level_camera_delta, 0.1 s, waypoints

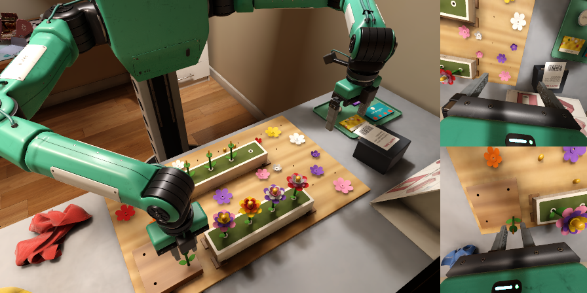R -105 597 285, -1 100 1, 87 0 50, 29. L 321 503 605, 0 100 0, 87 0 49, 110. Base. Camera 709, -3 70 71, 100 5 0

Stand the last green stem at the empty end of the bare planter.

R501500499499501499497 L500500501 B500500500
